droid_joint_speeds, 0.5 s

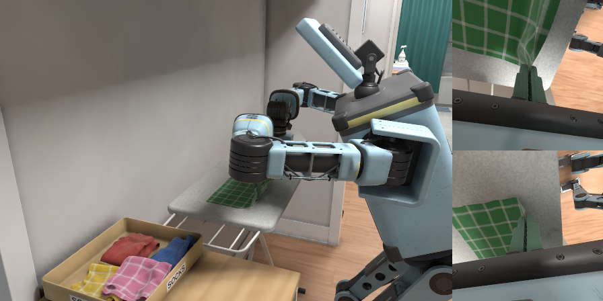R joints 122 39 -93 125 -85 88 1, 389 -133 963, -1 1 -100, -100 9 1, 2. L joints 121 29 -93 115 94 -87 -9, 414 81 958, 0 -1 -100, -100 9 0, 2. Torso joints 418. Base. Camera 179 1155 1466, 29 -90 -33, -95 -30 -1

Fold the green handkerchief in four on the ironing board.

[-0.01, -0.02, 0.01, -0.16, 0.07, 0.03, -0.14, 1.00, -0.01, -0.05, 0.02, -0.17, 0.07, -0.05, -0.12, 0.99, 0.000, 0.000, 0.000, 0.000]
